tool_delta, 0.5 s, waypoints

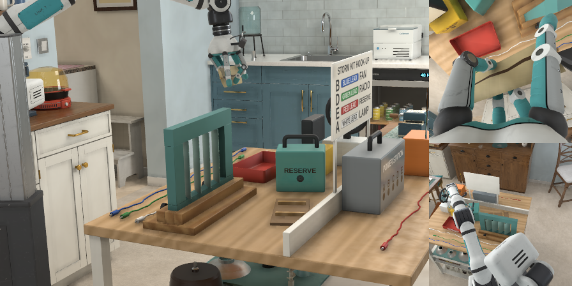R 32 289 2223, 8 99 -6, -95 10 28, 11, tips 0 -25 143, 95 -31 143, 6 -5 147, -4 -7 146, -100 -33 140. Base. Camera 620, -1 21 98, 100 4 0

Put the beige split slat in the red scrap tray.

R499500501500500500514t500515492i505498496m480485483r520485483l500500500 B612453502
